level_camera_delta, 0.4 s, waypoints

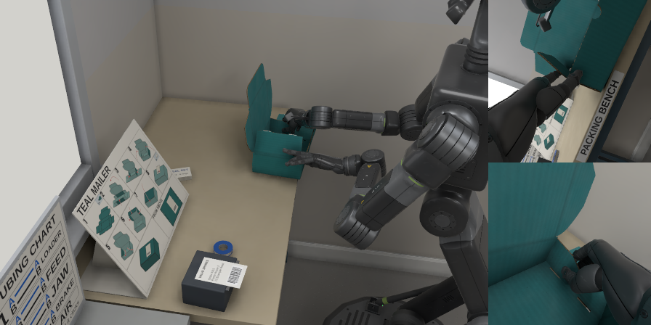R 160 1050 1647, -31 92 24, -21 -31 93, 0, tips 25 52 118, 23 63 127, 3 51 125, -12 48 121, -28 50 109. L 193 1031 1336, -70 70 -17, 64 50 -58, 46, tips 70 -88 86, 29 -142 99, 6 -154 101, -13 -114 119, -32 -103 103. Base. Camera 1901, 0 59 81, 100 -1 0

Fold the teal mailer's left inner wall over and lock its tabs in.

R501521497497500496500t496520488i496471488m501491495r500501500l500501500 L484506506506525493499t499499500i504499498m500499499r500500500l500500500 B500500500
